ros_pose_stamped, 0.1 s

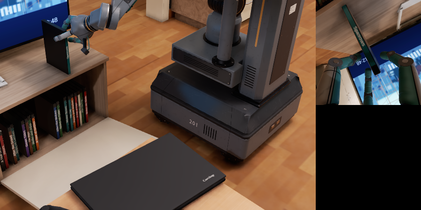R 372 589 524, 84 12 -54, 40 54 74, 48, tips 0 -28 147, 34 20 146, -24 13 146. Camera -888 1516 1327, 53 -61 -59, -74 -67 3
pose: {position: {x: 0.3723, y: 0.5891, z: 0.5239}, orientation: {x: 0.395, y: 0.783, z: 0.275, w: 0.395}}
gripper: {position: 0.0476}
thumb: {thumb_x: 0.0000, thumb_y: -0.0279, thumb_z: 0.1468}
index: {index_x: 0.0342, index_y: 0.0205, index_z: 0.1464}
middle: {middle_x: -0.0242, middle_y: 0.0135, middle_z: 0.1465}

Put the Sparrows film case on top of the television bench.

pose: {position: {x: 0.3719, y: 0.5891, z: 0.5239}, orientation: {x: 0.395, y: 0.783, z: 0.275, w: 0.395}}
gripper: {position: 0.0483}
thumb: {thumb_x: 0.0000, thumb_y: -0.0340, thumb_z: 0.1468}
index: {index_x: 0.0309, index_y: 0.0179, index_z: 0.1465}
middle: {middle_x: -0.0293, middle_y: 0.0170, middle_z: 0.1466}
